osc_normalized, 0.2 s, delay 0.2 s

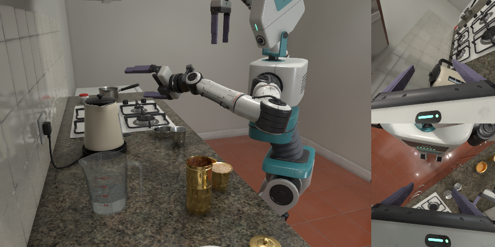R 300 55 431, 0 0 -100, 0 100 0, 128. L 491 421 283, 99 -8 -9, -12 -63 -77, 128. Camera -182 1325 492, 43 -84 -32, -89 -46 0

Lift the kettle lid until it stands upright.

[0.000, 0.000, 0.000, 0.000, 0.000, 0.000, -1.00, 0.161, 0.121, -0.051, -0.364, 0.035, 0.104, -1.00]
